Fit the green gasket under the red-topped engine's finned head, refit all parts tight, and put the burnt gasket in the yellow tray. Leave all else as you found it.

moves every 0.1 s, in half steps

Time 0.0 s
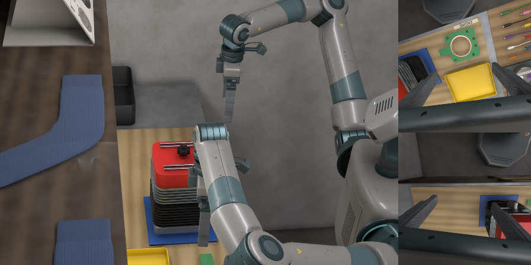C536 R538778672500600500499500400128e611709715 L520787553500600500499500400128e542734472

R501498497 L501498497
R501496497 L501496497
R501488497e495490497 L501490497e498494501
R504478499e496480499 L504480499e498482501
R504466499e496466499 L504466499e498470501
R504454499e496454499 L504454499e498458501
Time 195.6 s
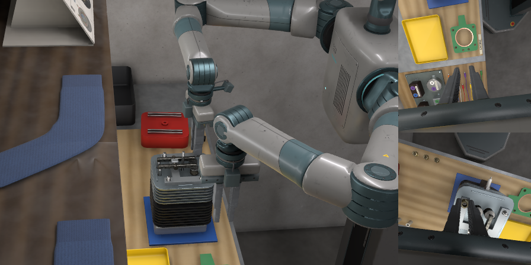C536 R516791634500600500538500407016e509717718 L530766537500600500599500515022e592693479

R502494500500342500500
R502492500500374500500
R502490502500420500500
hold
hold
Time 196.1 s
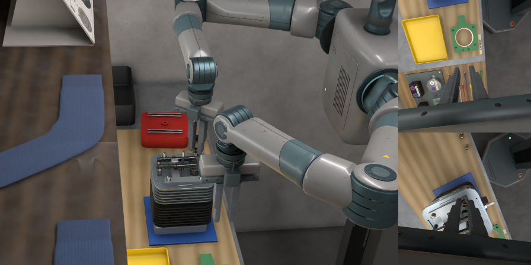C536 R515790634500600501591500458016e508714718 L530766537500600500599500515022e592693479

hold
hold
R502498502
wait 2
R502484502
R503464505
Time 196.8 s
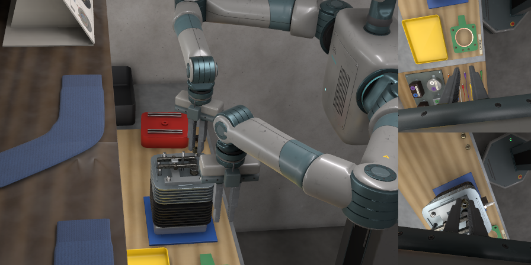C536 R515789634500600501591500460016e508714718 L530766537500600500599500515022e592693479

R505448523498502500500
R509442548498506500500
R512454579500510500500
R515476601500516500500
R516508610500522500500e535502601
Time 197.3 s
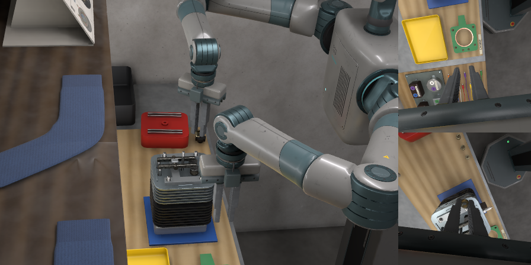C536 R517781643500600500590500456016e511709728 L530766537500600500599500515022e592693479

R516538608500526500500
R516570608502530500500
R517592614502532498500
R518604620502534500500
R519610624500534500500
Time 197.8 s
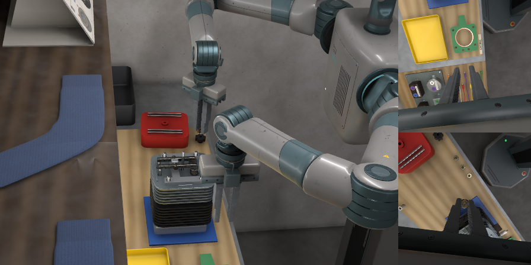C536 R519796666500600500578500437016e520716748 L530767537500600500599500515022e592693479

R519612624500534500500
R519614624500534500500
R519614624502532500500e584544596
R519614624502528500500
R518616620500524500500
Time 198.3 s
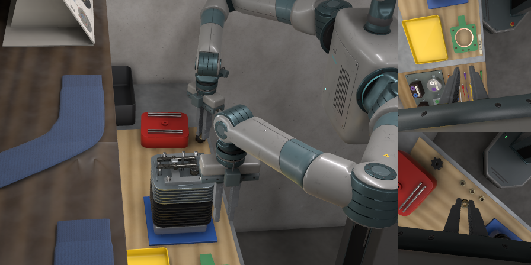C536 R522818690501600501563500422016e536727768 L530766537500600500599500515022e592693479

R519618616500518500500
R515618597500514502500
R513612571
R508594542
R505570519
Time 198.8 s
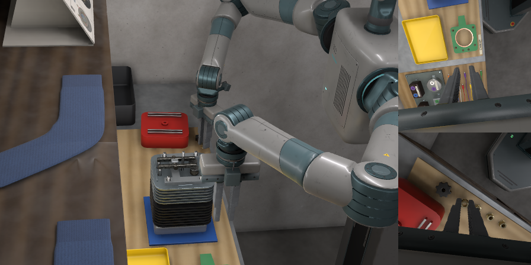C536 R525840706500600500557500418016e548734778 L530766537500600500599500515022e592693479

R503544507
hold
hold
hold
hold
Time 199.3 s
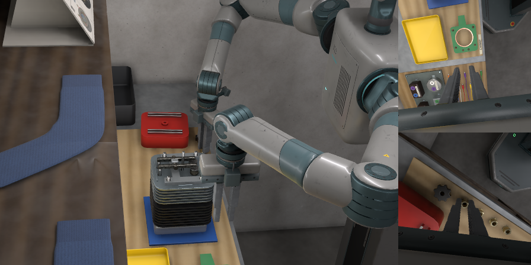C536 R525844706500600500557500418016e549737777 L530766537500600500599500515022e592693479

hold
R502500500500500500511
hold
hold
hold
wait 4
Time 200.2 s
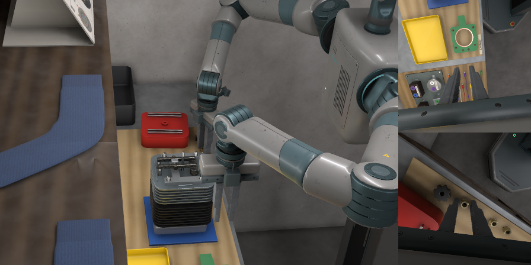C536 R525844706500600500557500418027e549737777 L530766537500600500599500515022e592693479

R500498498
hold
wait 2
R502478500
R502454498
R499416492500502500500e495458507
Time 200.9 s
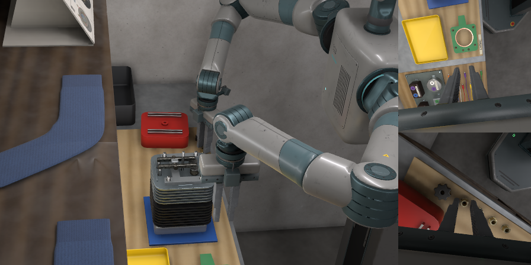C536 R525842706500600500557500418027e549736778 L530766537500600500599500515022e592693479

R497388479
R491368452500506500500
R487362427500510500531
R479364398500514498500
R476368381500518498500
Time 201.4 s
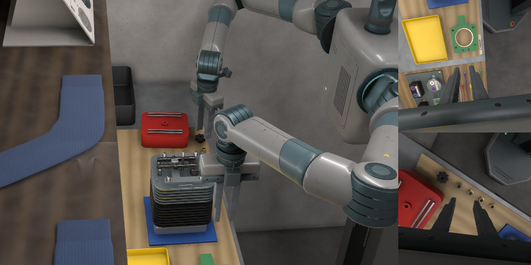C536 R522819696499600500553500415057e543727775 L530766537500600500599500515022e592693479

R474372368500522498500e396456399
R474376365500524500500
R473376362500526500500
R473378362500528500500
R471384358500528500500
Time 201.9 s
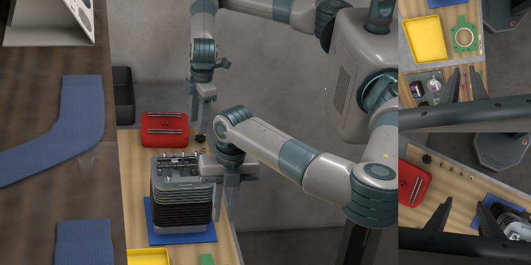C536 R516794670500600501538501408058e524718754 L530766537500600500599500515022e592693479

R470392352500528500500
R469408344500526500500e429448345 Le496502501
R466424337500524500500e438452337
R467446333498522500500
R467464335498518502500
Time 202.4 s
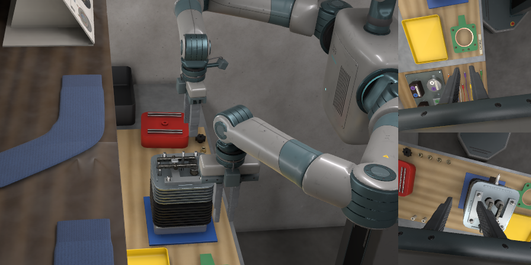C536 R510777640501600501522501402058e510708725 L530767537500600500599500515022e592694479

R471492358498514502500
R479518389498510502500
R486540431
R493550467
R498538490
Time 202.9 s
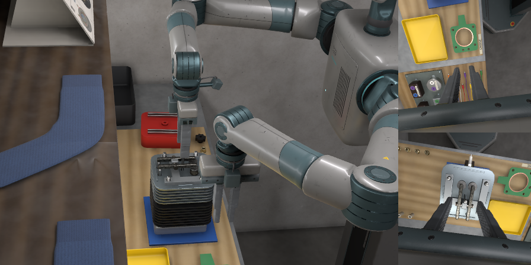C536 R506780619501600501515501401058e506710704 L530767537500600500599500515022e592694479

R500522500
hold
hold
hold
hold
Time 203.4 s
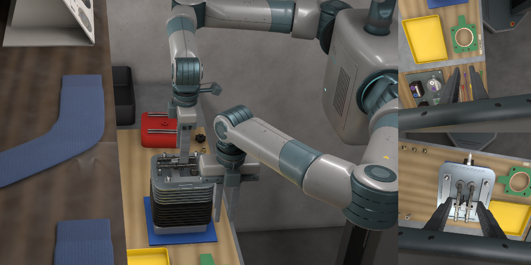C536 R505783618500600500515500401058e506712704 L530766537500600500599500515022e592694479

hold
hold
hold
R503498505
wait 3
R501512504
R501526504
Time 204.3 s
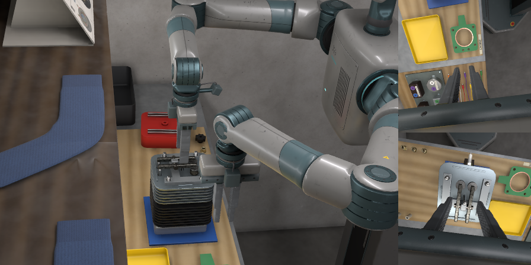C536 R505783619500600500515500401058e506712704 L530766537500600500599500515022e592694479

R501542504
R501548504
R504546503
R504536503
hold
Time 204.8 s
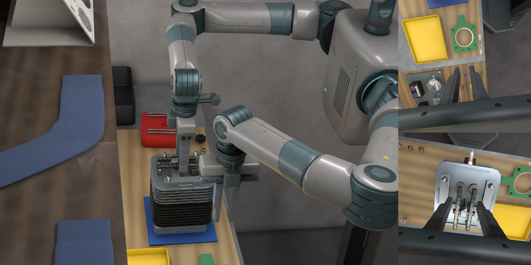C536 R505792619500600500515500401058e506718704 L530766537500600500599500515022e592694479

R502510502
hold
hold
hold
R502498502500500500460
R504498503500500500460
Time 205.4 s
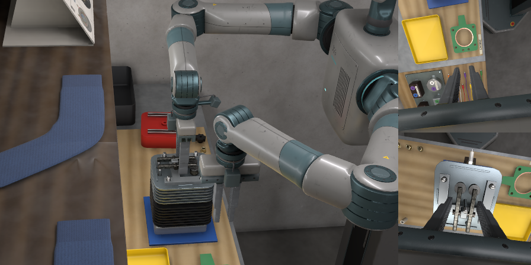C536 R505793619500600500515500401050e507718704 L530766537500600500599500515022e592694479

R504498503500500500460
R504498503500500500490
R502498502500500500490
R502498502500500500490
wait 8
R502482500
R502468500
R502450500
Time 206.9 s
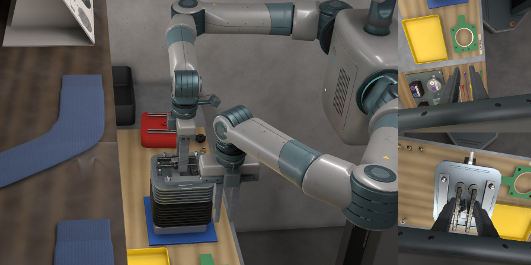C536 R505792619500600500515500401042e506718704 L530767537500600500599500515022e592694479

R504438503
R504416503
R501402504
R490400515
R471412528
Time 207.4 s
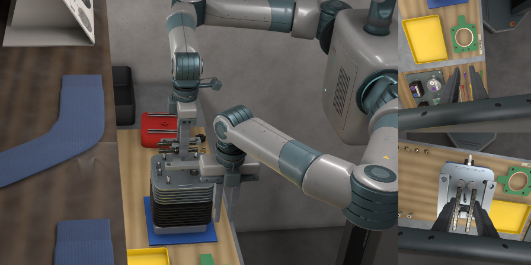C536 R505777619500600500515500401042e506709704 L530766537500600500599500515022e592694479

R441440554e505466543
R415466576500502500500e509478562
R394492595
R385510604500504502500
R383526605500506502500
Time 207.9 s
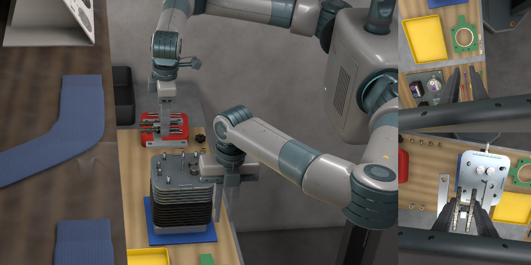C536 R489771632501600500514500401042e508705715 L530766537500600500599500515022e592693479

R385538602
R392552597502506502500
R401568588502506502500
R417588576
R432610562500506502500
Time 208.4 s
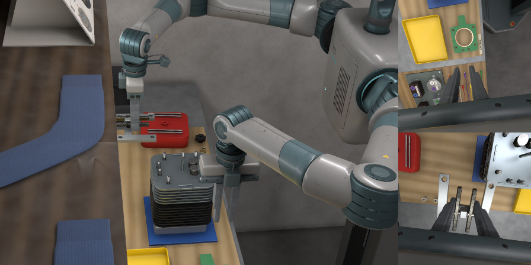C536 R468782650501600500510500401042e510712724 L530766537500600500599500515022e592693479

R450630547
R464644535500506502500
R476652525
R483656520
R485656516500504502500
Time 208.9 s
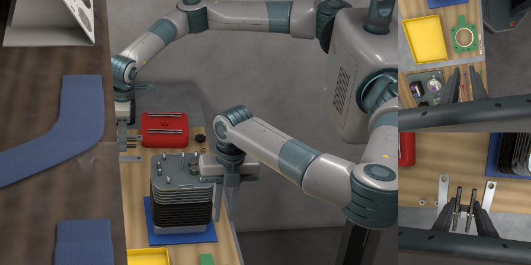C536 R460810657500600500507500400042e511727724 L530766537500600500599500515022e592693479

R490654513
R495640509
R497620506
R500588502
R502560500
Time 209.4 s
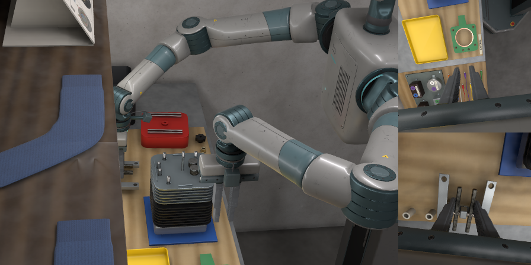C536 R458837659500600500506500400042e513741719 L530766537500600500599500515022e592693479

R504532499
hold
hold
hold
R502500500500500500516
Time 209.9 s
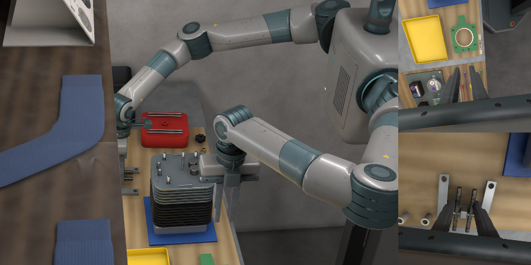C536 R458841659500600500506500400042e514744717 L530766537500600500599500515022e592693479

hold
hold
hold
hold
hold
R504474503 L497498518504500501503
